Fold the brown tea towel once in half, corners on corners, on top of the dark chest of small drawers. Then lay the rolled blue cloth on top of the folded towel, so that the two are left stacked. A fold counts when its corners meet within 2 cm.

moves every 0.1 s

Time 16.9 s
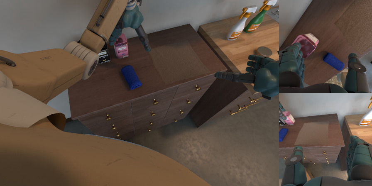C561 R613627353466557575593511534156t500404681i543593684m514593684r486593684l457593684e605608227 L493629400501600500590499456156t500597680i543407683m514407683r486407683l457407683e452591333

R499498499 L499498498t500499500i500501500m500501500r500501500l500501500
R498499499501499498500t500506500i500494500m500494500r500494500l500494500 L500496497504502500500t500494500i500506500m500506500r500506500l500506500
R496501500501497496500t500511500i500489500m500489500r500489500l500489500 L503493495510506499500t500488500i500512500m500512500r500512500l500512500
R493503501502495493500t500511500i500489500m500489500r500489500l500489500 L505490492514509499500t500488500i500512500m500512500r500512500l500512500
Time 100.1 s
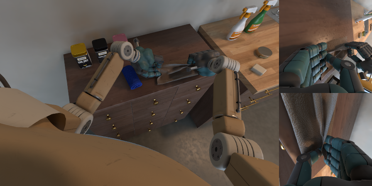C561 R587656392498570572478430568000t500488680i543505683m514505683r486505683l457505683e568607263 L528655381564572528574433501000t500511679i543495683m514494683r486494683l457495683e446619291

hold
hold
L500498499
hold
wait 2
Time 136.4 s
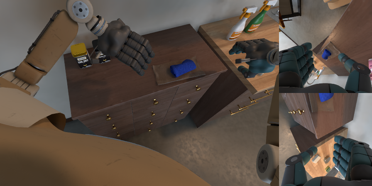C561 R627629371508577564489437577056t500457681i543540684m514540684r486540684l457540684e596604253 L500614355562578493439554558090t500559680i543444684m514444684r486444684l457444684e405597308

done
